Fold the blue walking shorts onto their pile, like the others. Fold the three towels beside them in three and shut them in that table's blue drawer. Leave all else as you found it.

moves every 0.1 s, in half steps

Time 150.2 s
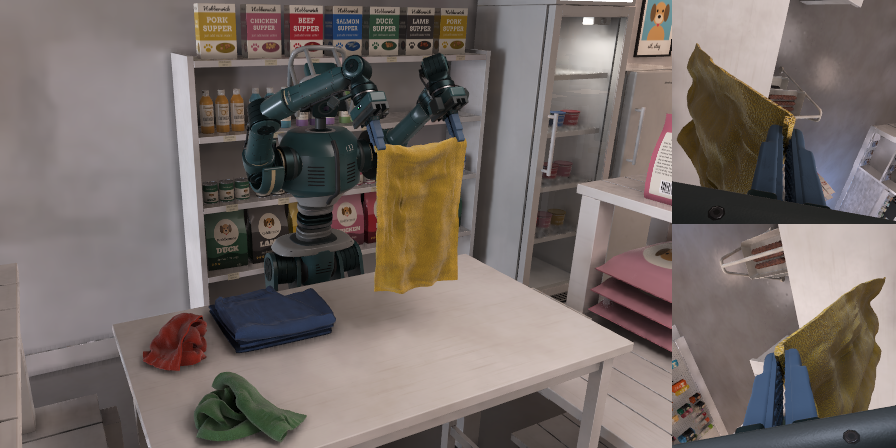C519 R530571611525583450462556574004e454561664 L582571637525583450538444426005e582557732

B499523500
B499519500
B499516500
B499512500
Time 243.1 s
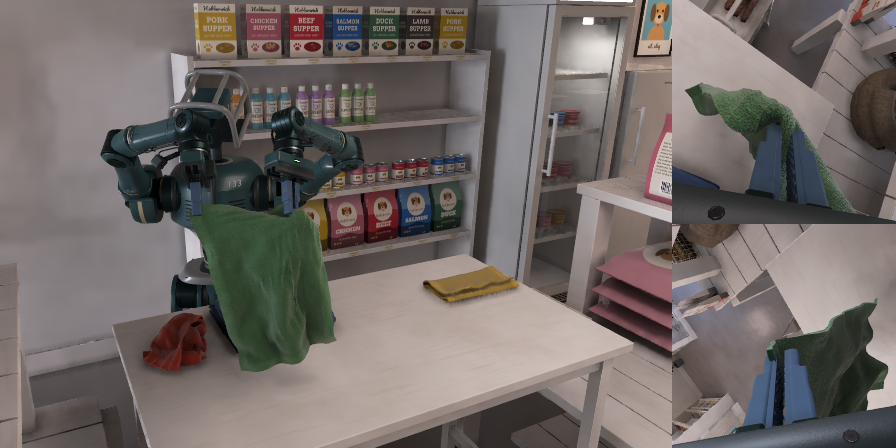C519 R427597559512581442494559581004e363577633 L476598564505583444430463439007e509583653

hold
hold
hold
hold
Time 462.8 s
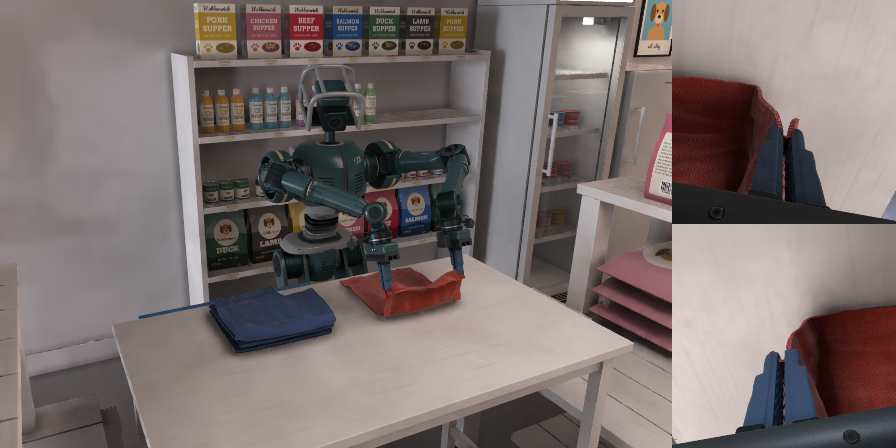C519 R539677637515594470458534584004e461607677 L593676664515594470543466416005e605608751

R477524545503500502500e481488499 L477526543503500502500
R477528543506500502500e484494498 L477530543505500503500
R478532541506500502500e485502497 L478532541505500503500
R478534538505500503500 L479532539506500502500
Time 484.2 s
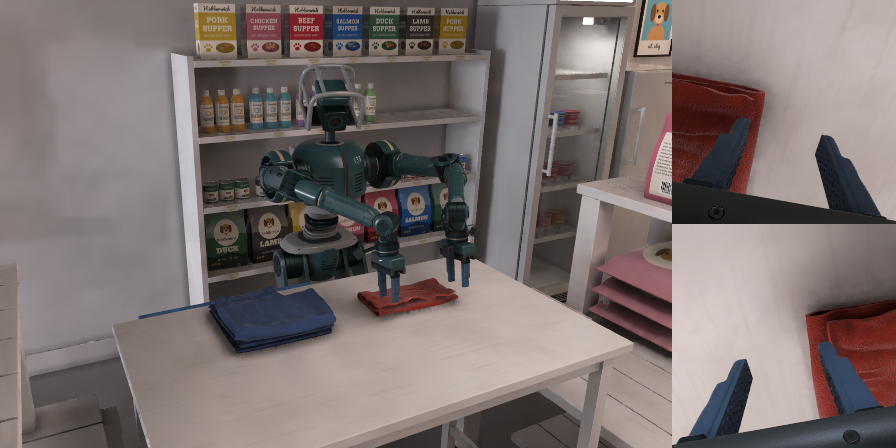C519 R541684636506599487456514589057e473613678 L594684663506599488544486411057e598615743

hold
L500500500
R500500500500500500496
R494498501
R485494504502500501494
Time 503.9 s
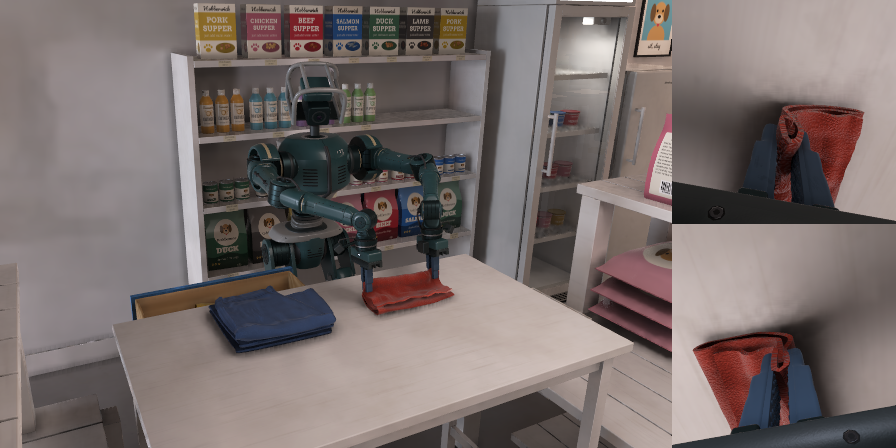C519 R527690664505599489456512589008e460628709 L580690690505599489544488411012e581621769

R502448497 L503448495
R502448497 L502448497
R501450498 L501448498
R501450498 L501450498
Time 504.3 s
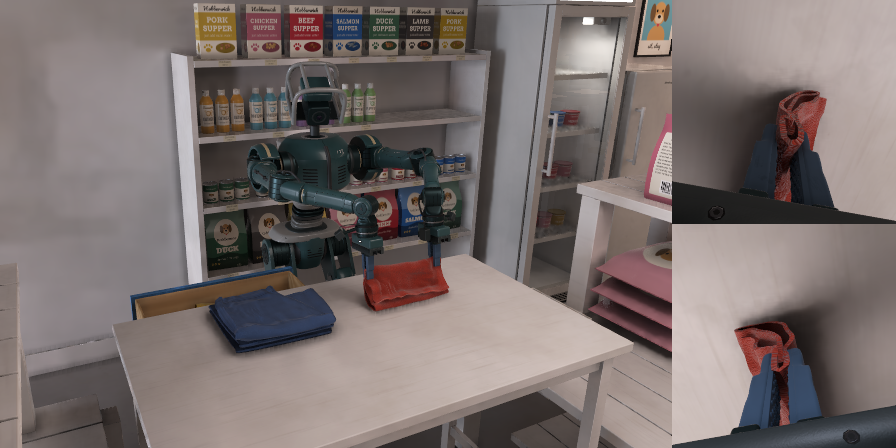C519 R527679664505599489456512589008e460623709 L580679689505599489544488411012e580616770

R498452499 L500452500
R498452503 L497454505
R493452510 L495452511
R489452519 L492452519
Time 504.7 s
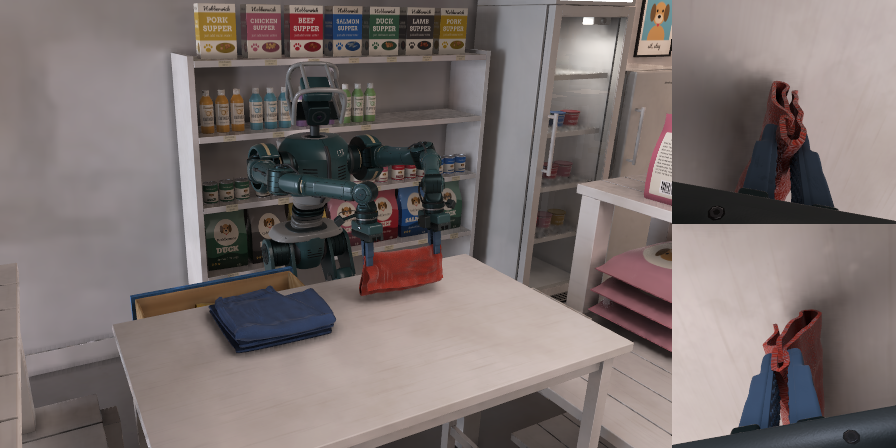C519 R527669665505599489456512589008e459618709 L580669691506599489544487411012e581611771

R486454527e469466495 L487452525e514460522
R484458530 L484458530
R483464534 L481464533
R483472534 L483472534
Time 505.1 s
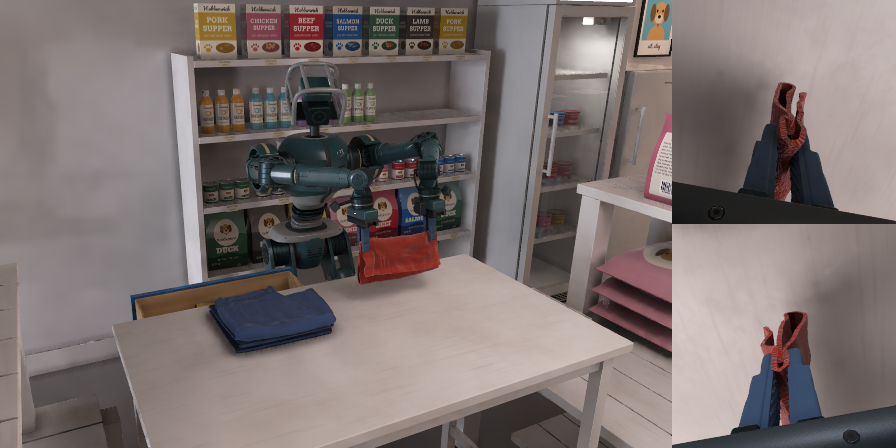C519 R523660672505599489456512589008e452611708 L576660698506599489544487411012e585603777

R483480534 L482478532502500501500
R482484536502500501500 L481486533
R480488538 L480488535502500501500
R479488539503500500500 L480488538
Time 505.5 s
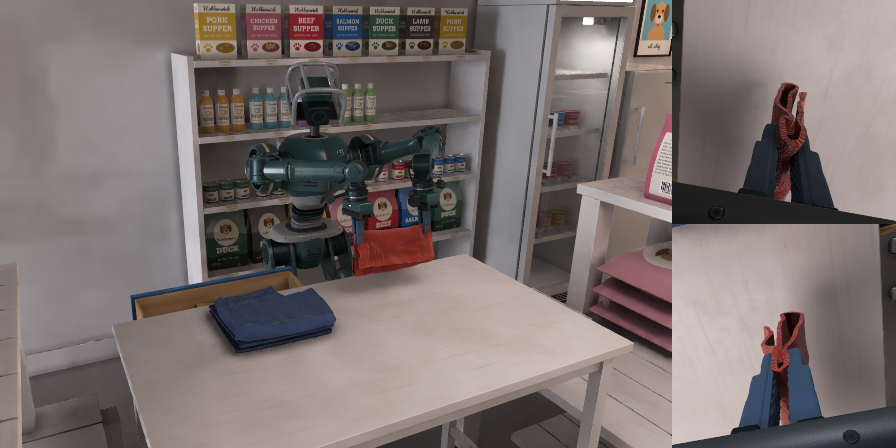C519 R520657679505599489455512589008e446609707 L572657705505599490544488411012e588599782

R478488541504500501500 L479488539502500501500
R477490543 L477490543503500502500
R476492544 L476490544
R475494546502500501500 L476492547
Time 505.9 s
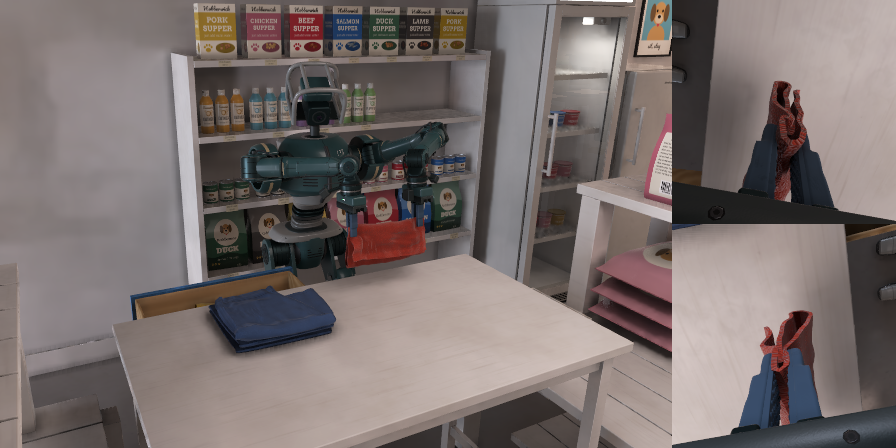C519 R515655688505599491456511589008e439607707 L568655714505599491544490411012e592596788

R475494549 L474494547502500501500e513482529
R477496545503500502500 L476496544e510484527
R479498539 L479498539e508488523
R484500530 L484500530502500501500
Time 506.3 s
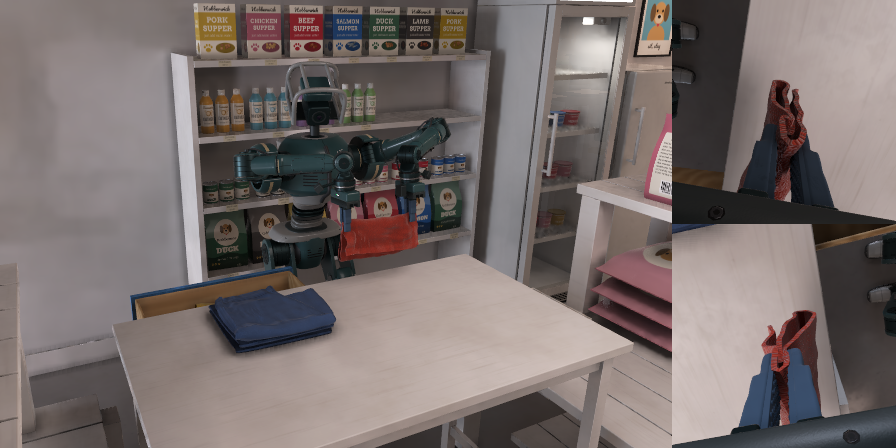C519 R510654697504600492455509589008e434606707 L563654723504600491544490411012e595593794

R488498523 L489500522
R493500513 L493500513502500501500
hold
hold
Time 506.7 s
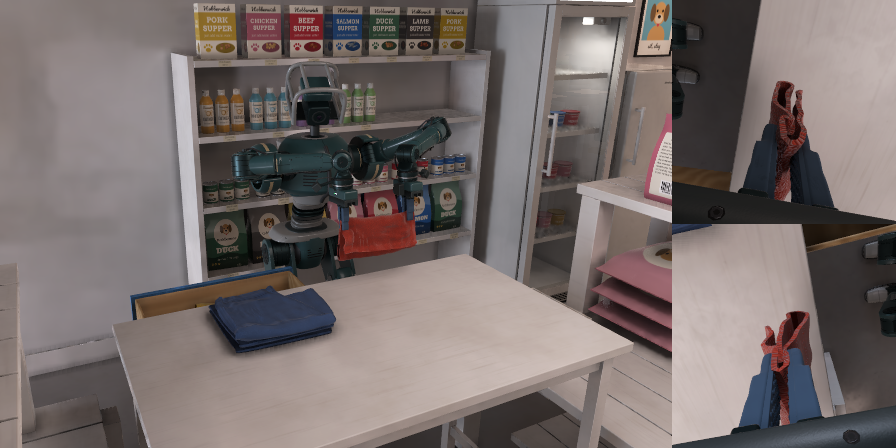C519 R509654699504600492455509589008e432606707 L562654725504600492544491411012e595592796

hold
hold
hold
hold
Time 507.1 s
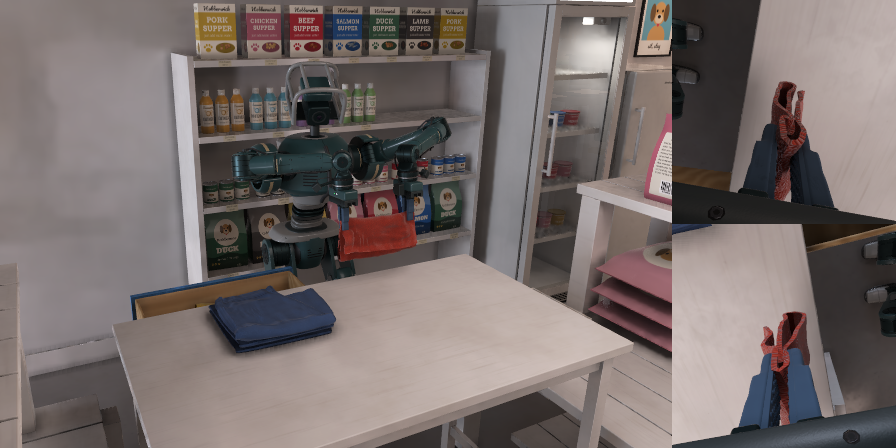C519 R509654699504600492455509589008e432606707 L562654725504600492544491411012e595592795

hold
hold
hold
hold
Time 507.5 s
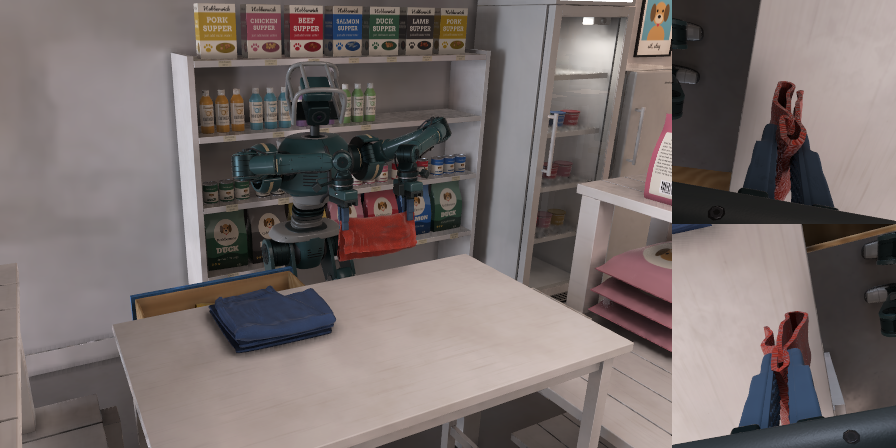C519 R509654699504600492455509589008e432606707 L562654725504600492544491411012e595592795

hold
hold
hold
hold
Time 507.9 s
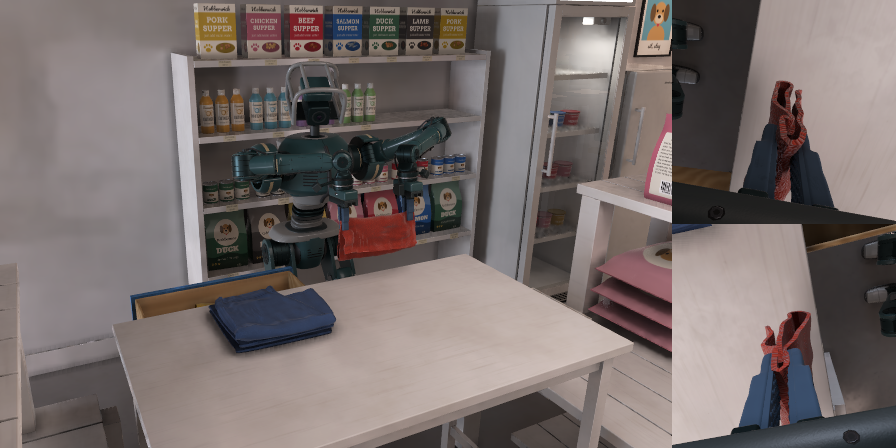C519 R509654699504600492455509589008e432606707 L562654725504600492544491411012e595592795

hold
B500499500
B500496500
R501500498 B499492500
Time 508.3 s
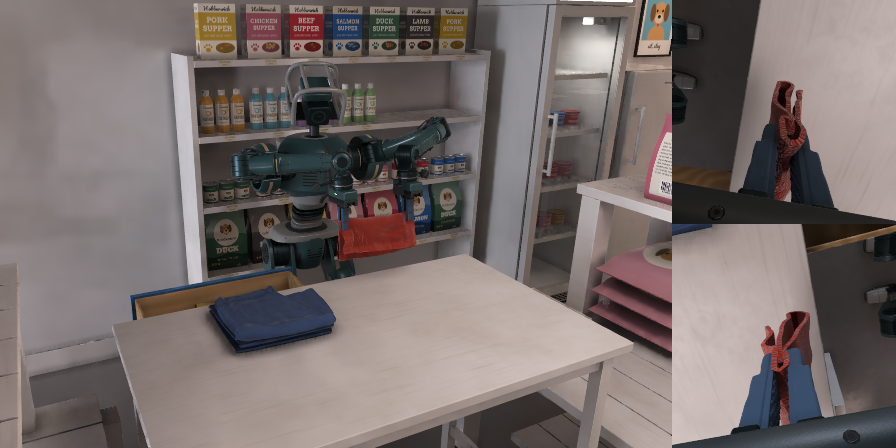C519 R509654699504600492455509589008e432606707 L562654725504600492544491411012e595592795

B497489500
B496486500
B496483500
B495479500
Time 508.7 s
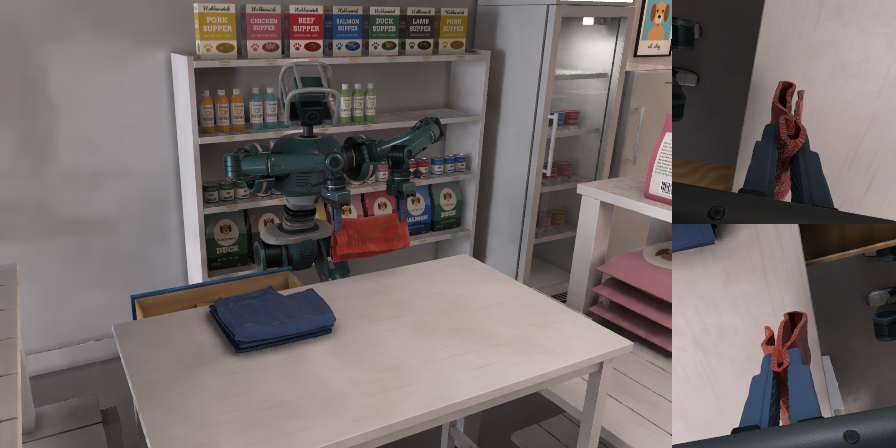C519 R503654698504600492455509589008e426606705 L555654724504600492544491411012e589592794

R498500499 B495477500
B494474500
B493472500
B493469500
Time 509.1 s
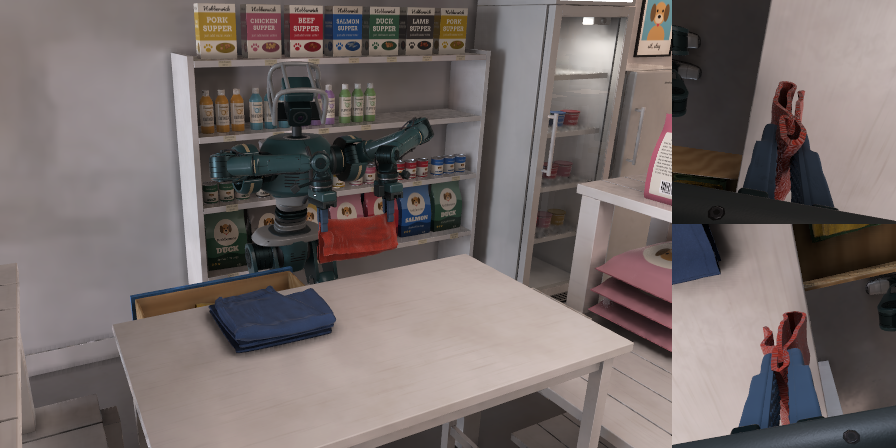C519 R491654695504600492455509589008e415606703 L544654721504600492544491411012e578592791

B493467499
R500500500 B492465499
B491464500
B491463500
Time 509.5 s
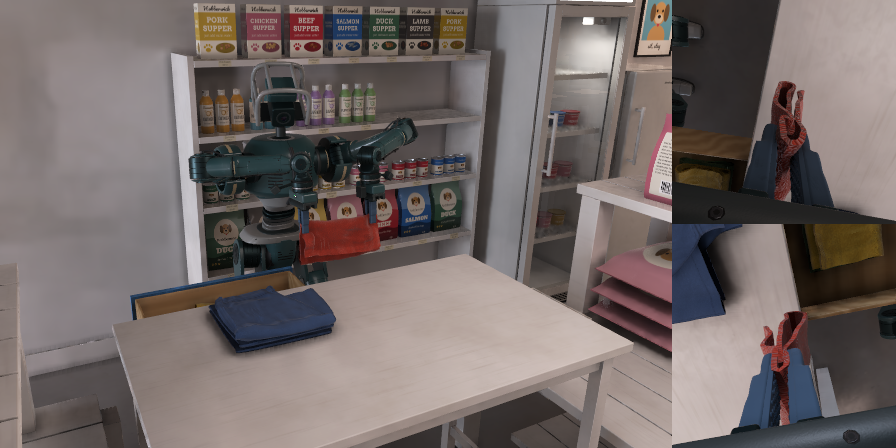C519 R476654691504600492455509589008e401606700 L529654717504600492544491411012e564592788

B491461500
B491460500
B490459500
B490459500
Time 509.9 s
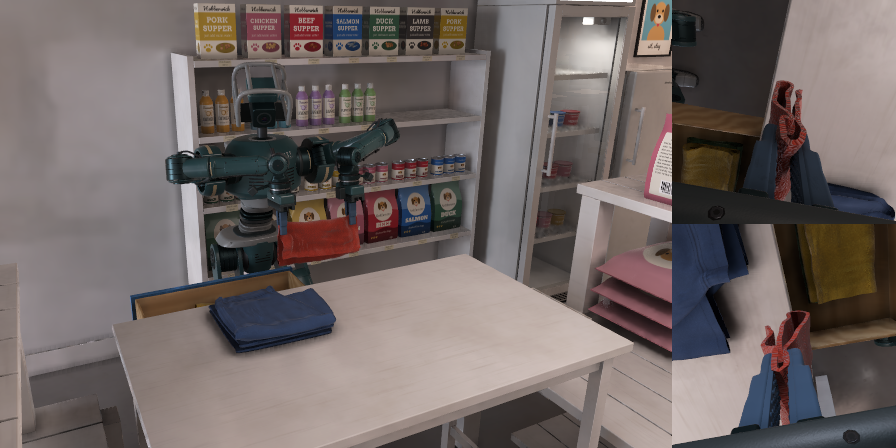C519 R459654687504600492455509589008e384606696 L512654713504600492544491411012e547592784

B490459500
B491460500
B491460500
B491461500
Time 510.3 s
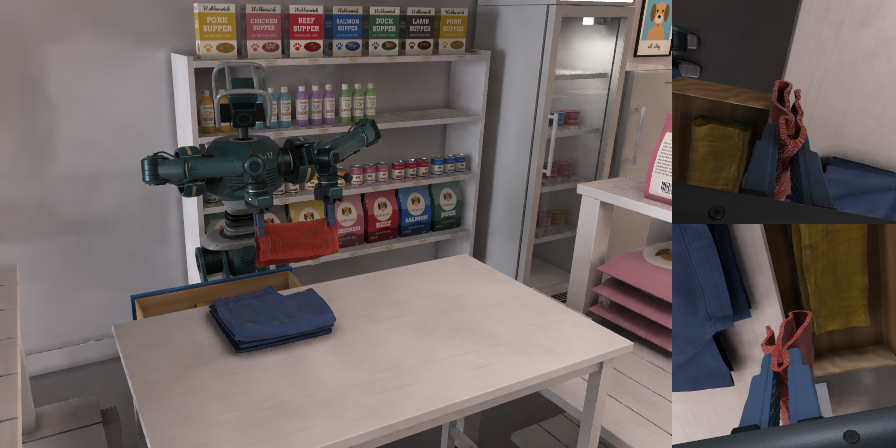C519 R442654683504600492455509589008e367606692 L495654709504600492544491411012e530592780

B491461499
B491463499
B491464500
B492466500
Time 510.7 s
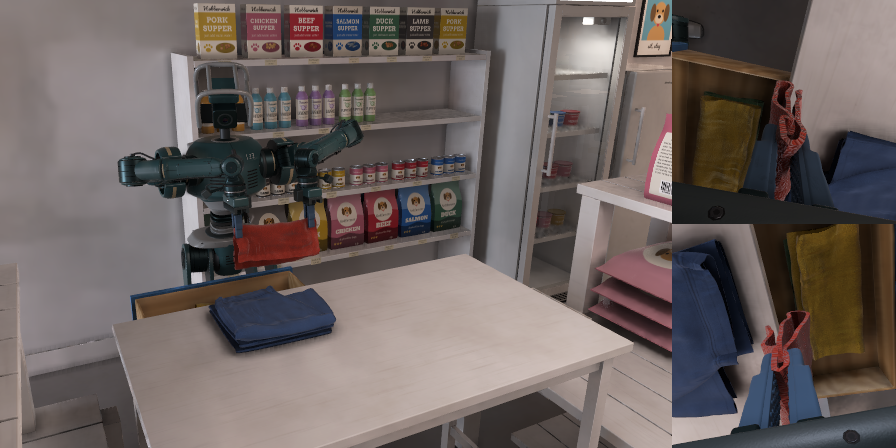C519 R427654680504600492456509589008e351606688 L479654706504600492544491411012e514592776

B493468500
B493471500
B494473500
B494476500
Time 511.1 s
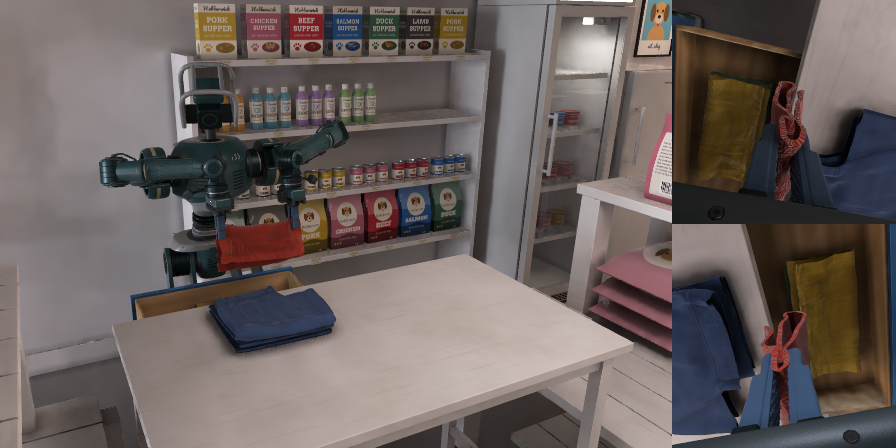C519 R414654677504600492456509589008e339606685 L467654703504600492544491411012e502592773

B495478500
B495481500
B496484500
B497487500
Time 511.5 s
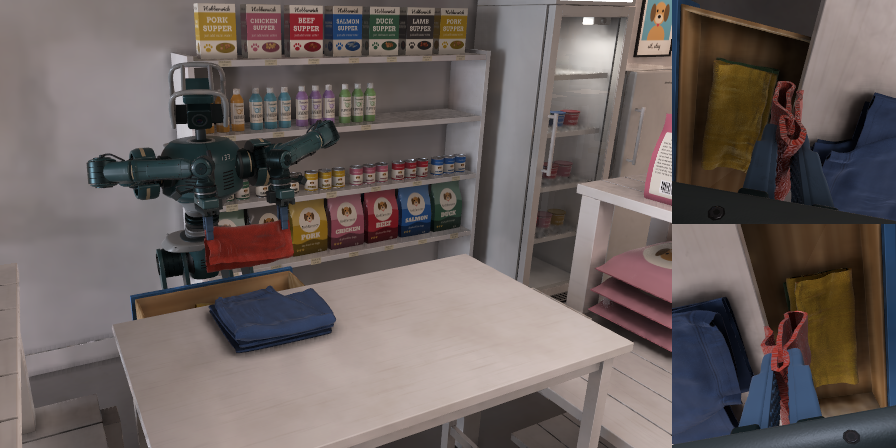C519 R407654675504600492456509589008e330606683 L459654701504600492544491411012e494592771

B498490500
B499494500
hold
hold
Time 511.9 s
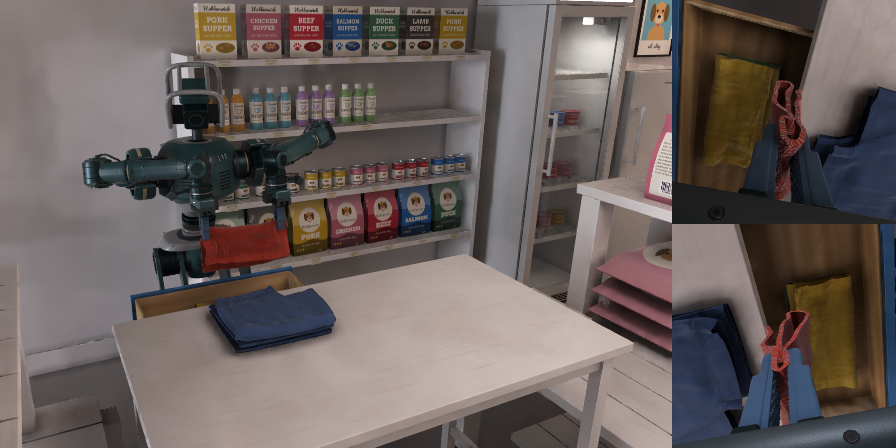C519 R405654675504600492456509589008e327606682 L457654700504600492544491411012e491592770

hold
hold
R498508499 L498508499
R498520499 L498520499
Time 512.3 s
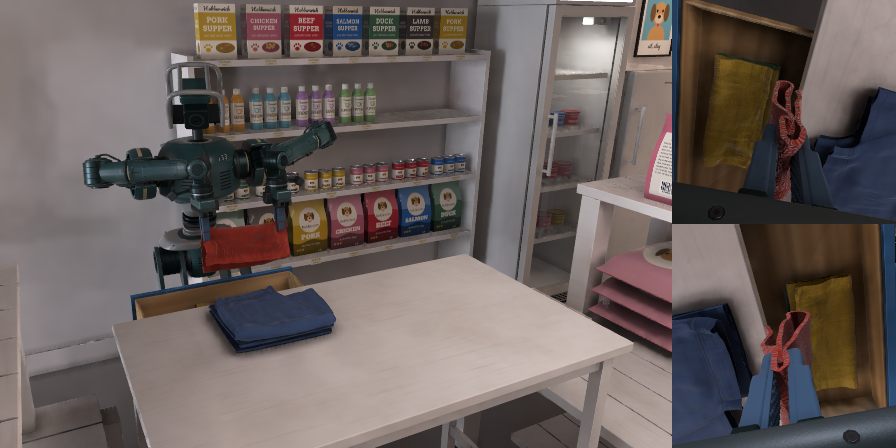C519 R405655675504600492456509589008e328606682 L457655700504600492544491411012e491592770

R498534499502500501500 L500534500502500501500
R498542499503500502500 L499542502503500502500
R498552499503500502500 L498552499503500502500
R498558499504500501500 L498558499504500501500
